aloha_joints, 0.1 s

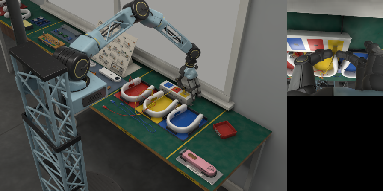R joints -13 77 -34 71 -138 -53 -122, 814 -84 85, -15 -1 -99, 4 -100 1, 8, tips 0 -19 159, 30 96 175, 0 13 160, -30 97 175. Torso joints 699. Base. Camera -637 -1230 1489, 54 57 -62, 73 -68 0
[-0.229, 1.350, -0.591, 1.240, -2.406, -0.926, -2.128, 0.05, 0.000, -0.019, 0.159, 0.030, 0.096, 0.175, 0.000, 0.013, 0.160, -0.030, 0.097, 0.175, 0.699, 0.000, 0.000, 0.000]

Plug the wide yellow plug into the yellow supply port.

[-0.184, 1.345, -0.557, 1.222, -2.391, -0.957, -2.169, 0.00, 0.000, -0.014, 0.156, 0.030, 0.099, 0.174, 0.000, 0.007, 0.157, -0.030, 0.099, 0.174, 0.698, 0.000, 0.000, 0.000]
